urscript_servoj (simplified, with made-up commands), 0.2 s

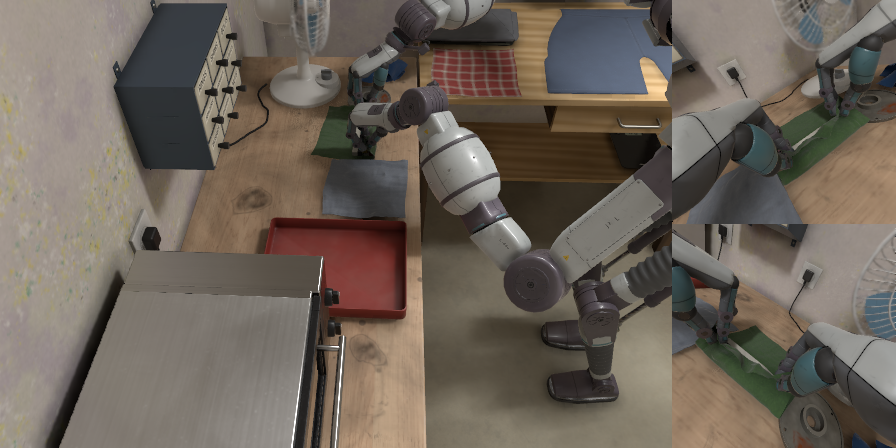R joints 75 64 -59 111 53 -46 39, 737 -267 867, 9 19 -98, 96 23 14, 0, tips 21 51 154, 31 67 155, 5 62 155. L joints 63 16 -46 108 17 -75 40, 730 -110 868, 13 -22 -97, -94 28 -19, 0, tips 22 -48 154, 32 -62 155, 6 -59 154. Torso joints 436. Base. Camera 677 1075 1855, 8 -67 -74, -100 -7 -4
right: servoj([1.3039, 1.1126, -1.0279, 1.9287, 0.9231, -0.7953, 0.6736])
right: rq_move(255)
right: set_thumb([0.021, 0.051, 0.154])
right: set_index([0.031, 0.067, 0.155])
right: set_middle([0.005, 0.062, 0.155])
left: servoj([1.0969, 0.2774, -0.8032, 1.8895, 0.3002, -1.3063, 0.7030])
left: rq_move(255)
left: set_thumb([0.022, -0.048, 0.154])
left: set_index([0.032, -0.062, 0.155])
left: set_middle([0.006, -0.059, 0.154])
set_torso([0.436])
set_base([0.000, 0.000, 0.0000])

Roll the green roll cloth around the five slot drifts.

right: servoj([1.3103, 1.1051, -1.0304, 1.9207, 0.9242, -0.8073, 0.6663])
right: set_thumb([0.022, 0.065, 0.150])
right: set_index([0.030, 0.058, 0.152])
right: set_middle([0.006, 0.056, 0.152])
left: servoj([1.1080, 0.2702, -0.8037, 1.8748, 0.3025, -1.3249, 0.7024])
left: set_thumb([0.024, -0.074, 0.143])
left: set_index([0.028, -0.044, 0.147])
left: set_middle([0.007, -0.052, 0.150])
set_base([0.000, 0.000, -0.0001])
